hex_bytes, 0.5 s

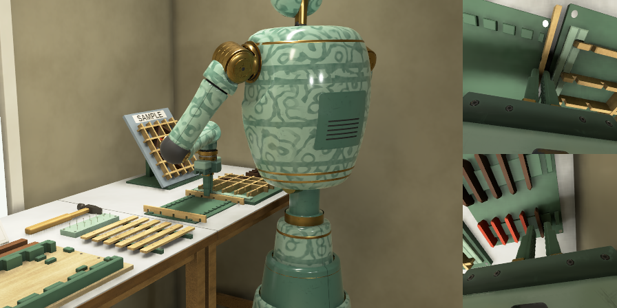R 216 523 2396, 0 100 -1, 50 0 86, 16. L -81 548 2048, 0 100 0, 50 0 87, 6. Base. Camera 569, 0 20 98, 100 0 0

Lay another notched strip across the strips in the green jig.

800800800800800800DAE7BF9FB5B6800800800FFF800800800
